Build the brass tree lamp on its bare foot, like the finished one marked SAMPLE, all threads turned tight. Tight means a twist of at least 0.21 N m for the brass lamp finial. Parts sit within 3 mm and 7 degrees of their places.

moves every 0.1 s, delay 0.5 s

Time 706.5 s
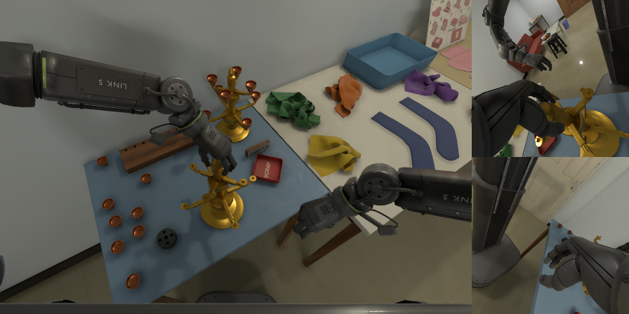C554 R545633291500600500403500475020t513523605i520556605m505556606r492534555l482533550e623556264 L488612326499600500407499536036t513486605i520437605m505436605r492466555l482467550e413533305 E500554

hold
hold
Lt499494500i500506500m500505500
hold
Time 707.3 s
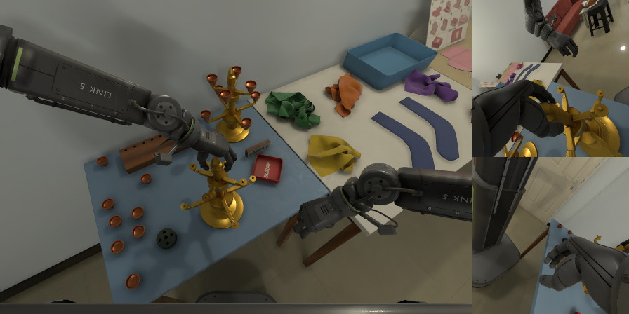C554 R545633291500600500403500475020t513523605i520556605m505556606r492534555l482533550e622556264 L488612326500600500400500495036t513485605i520437605m505437605r492466555l482467550e414521302 E500554

Lt501490498i499504499m500503499r500500499
Lt502481495i499507497m499505497r500500497l501500498
Lt502475493i499511496m499508496
L499499499t502477493m500509496l501500498
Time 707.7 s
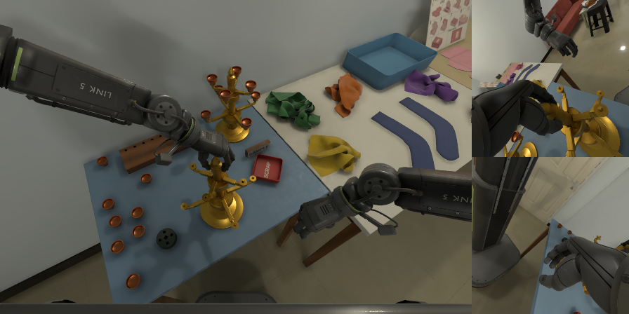C554 R545633291500600500403500475020t513523605i520556605m505556606r492534555l482533550e622556264 L488612326500600500400500495025t512481605i521444606m505443605r492466555l482467550e414521302 E500554

L500499499501509500500t502479494r500500498l500500498
L500499499501525500500r500500498
L500499499500540500500r500500498l500500498
L499499499500549500500
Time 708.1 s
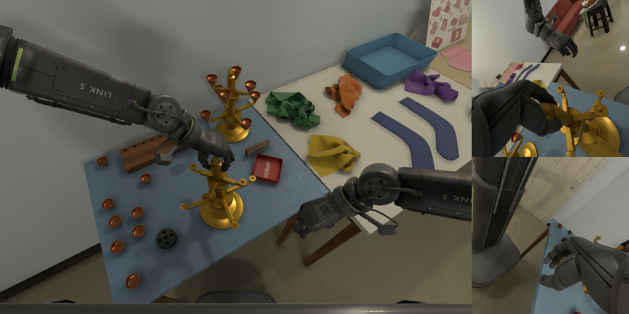C554 R545633291500600500403500475020t513523605i520556605m505556606r492534555l482533550e622556264 L488612326500600500400500495022t513479604i520445605m505444605r492466554l482467549e414521302 E500554

L499499499500553500500r500500498l501499498
L500499499500555499500
L500499499499555499500
L500499499499555499500i497511497r500499498l500500498
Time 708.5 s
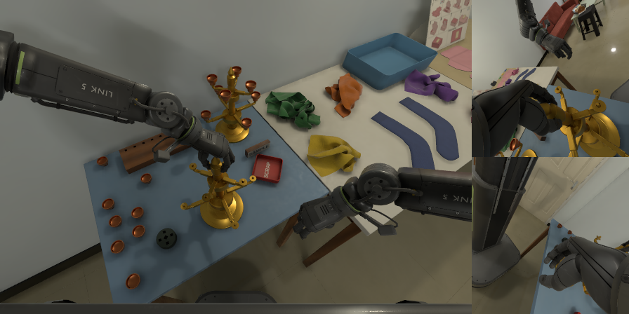C554 R545633291500600500403500475020t513523605i520556605m505556606r492534555l482533550e622556264 L488612326500600500400500509021t513479604i521446605m506444605r492466551l482467547e412524303 E500554

L500499499499546500500
L500499499500530500500
hold
hold
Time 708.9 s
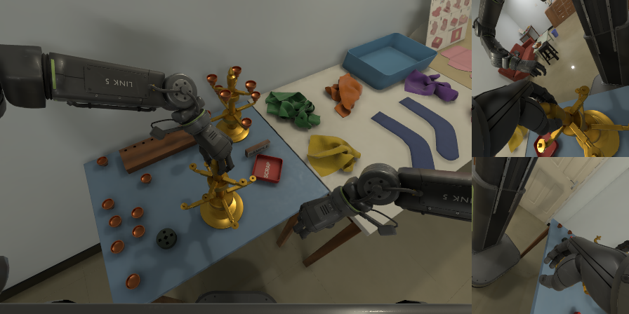C554 R545633291500600500403500475020t513523605i520556605m505556606r492534555l482533550e622555264 L488612326500600501422499562021t514478604i521445605m506444605r492466549l483466545e414535306 E500554

Lt499480493r500499499l500499500
hold
Lt499485496i499509498m499507498
Lt500495499i500503499m500502499r500500501
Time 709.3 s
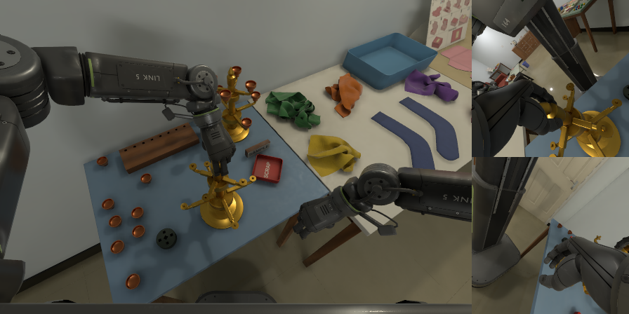C554 R545633291500600500403500475020t513523605i520556605m505556606r492534555l482533550e622555264 L488612326501600500458501591021t514478605i520444606m506444605r492465548l482466543e424540311 E500554

Lt500501500i500499500m500499500r500501501l500501500
Lt500501500
Lt500501500i499498500m500498500
Lt500502500i499498500m500498500
Lt499505500i500493500m500495500r500500501l501500501
Lt499505500r500501503l501502502
Lt498503500i500496500l500501504
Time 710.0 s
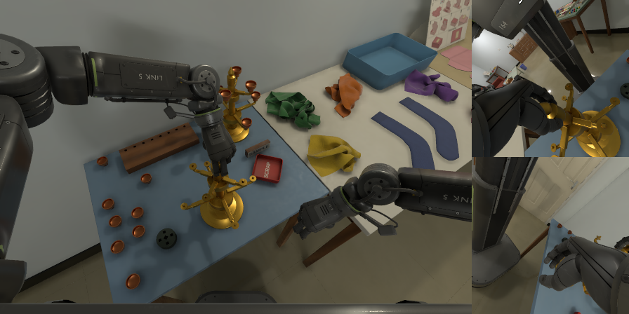C554 R545633291500600500403500475020t513523605i520556605m505556606r492534555l482533550e622555264 L488612326501600500460500592024t515480605i521443606m505443605r492465548l482466543e425540311 E500554

Lm500498500r500500505
L499499498500497500500l500500502
L499499499500483500500i500501499r500500503l500499503
L498500499500467500500
L498500499500454500500r500500502l500500501e470490488
